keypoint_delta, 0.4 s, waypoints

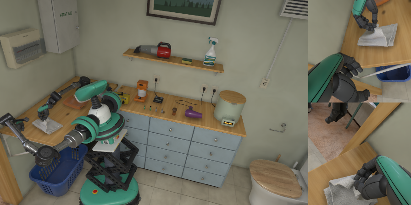R -750 1028 1298, 0 100 0, -99 0 -16, 0, tips 17 45 122, 21 58 125, 5 56 124, -13 53 122, -28 55 109. L -819 1006 1097, -1 100 0, 26 1 -97, 44, tips 15 -18 125, 21 -76 125, 4 -76 125, -12 -77 121, -28 -78 109. Base. Camera 2011, 5 52 85, 99 -10 0

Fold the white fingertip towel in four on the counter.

R502506499501500500501500500t501512495i499488495m500497499r500500500l500500500 L500500500499500505501501496t500500500i500500500m500500500r500500500l500500500
